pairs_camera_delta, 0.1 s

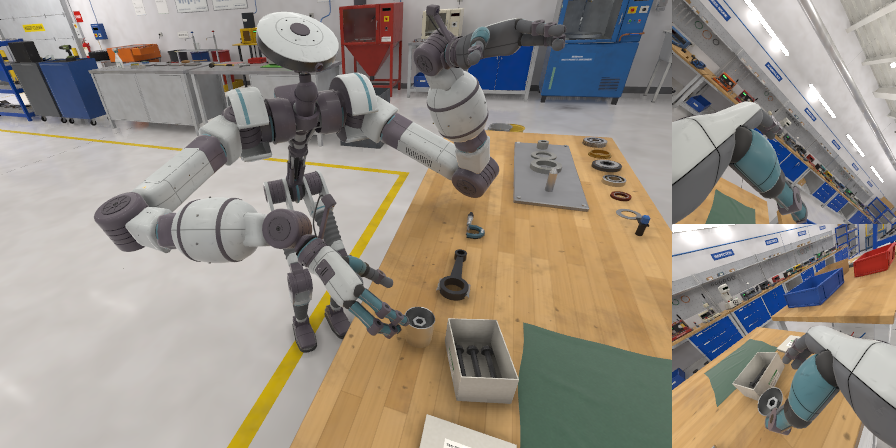R 107 150 704, 84 43 33, 7 52 -85, 90, tips 21 3 153, 30 113 155, 6 113 154. L 329 -328 665, -9 59 -81, -95 18 24, 119, tips 21 13 152, 30 -130 154, 6 -130 154. Camera 622, -6 -85 -52

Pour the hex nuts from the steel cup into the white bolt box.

R: position x=+5 y=+7 z=+5 grip=+1 thumb thumb_x=+0 thumb_y=+0 thumb_z=+0 middle middle_x=+0 middle_y=+0 middle_z=+0 | L: position x=+0 y=+0 z=+0
